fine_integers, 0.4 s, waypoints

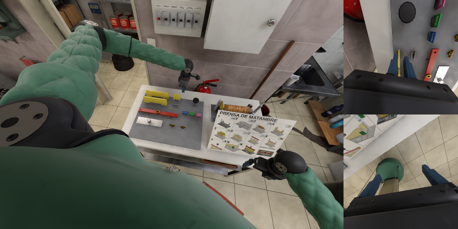R 411 -304 162, 0 0 -100, 0 -100 0, 110. L 749 271 156, 0 0 -100, -100 -8 0, 16. Base. Head 29 57. Camera 123 33 855, 47 26 -85, 48 -88 0
41137,-30419,16210,31413,-4,-36,11000,74938,27114,15639,23066,-21273,-21,1570,0,0,0,4986,10009

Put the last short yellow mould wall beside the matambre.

41150,-30385,16202,31406,-5,-25,11000,74126,32522,11835,25332,-18475,-30,1570,0,-4,1,4984,10007
